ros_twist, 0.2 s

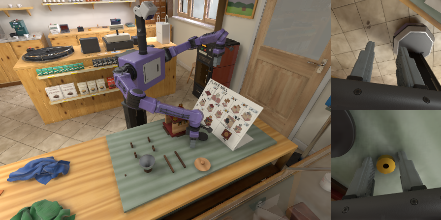R 608 -225 32, 0 0 -100, 50 -87 0, 39. L 480 361 323, 0 0 -100, -16 -99 0, 36. Base. Camera 894 -908 816, -47 66 -59, 82 58 -1

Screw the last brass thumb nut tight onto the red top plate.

right_twist: {linear: {x: 0.002, y: 0.001, z: 0.000}, angular: {x: 0.00, y: 0.00, z: 0.00}}
right_gripper: {position: 0.000}
left_twist: {linear: {x: 0.000, y: 0.000, z: 0.000}, angular: {x: 0.00, y: 0.00, z: 0.00}}
left_gripper: {position: 0.036}
cmd_vel: {linear: {x: 0.000, y: 0.000}, angular: {z: 0.00}}
